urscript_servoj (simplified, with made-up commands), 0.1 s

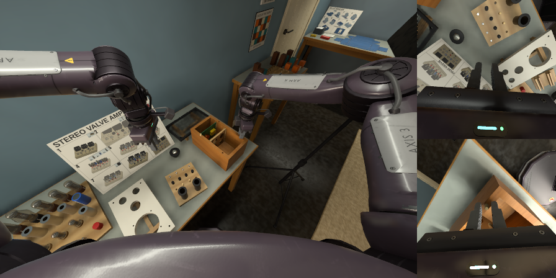R joints 103 20 -127 72 -63 21 53, 584 -166 965, 0 0 -100, -100 0 0, 18. L joints 130 44 -124 118 -73 22 68, 429 198 1091, -1 0 -100, -100 0 1, 18. Torso joints 805. Base. Head 0 52. Camera 132 1 1508, 61 0 -79, 0 -100 0
right: servoj([1.8039, 0.3521, -2.2082, 1.2591, -1.0960, 0.3735, 0.9284])
right: rq_move(214)
left: servoj([2.2627, 0.7740, -2.1673, 2.0554, -1.2749, 0.3844, 1.1918])
left: rq_move(214)
set_torso([0.805])
set_base([0.000, 0.000, 0.0000])
set_head([0.0000, 0.9059])

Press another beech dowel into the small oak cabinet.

right: servoj([1.8459, 0.3708, -2.1923, 1.2924, -1.1307, 0.3858, 0.9288])
left: servoj([2.2226, 0.7677, -2.1607, 2.0754, -1.2538, 0.3462, 1.2772])
set_head([-0.0029, 0.9046])
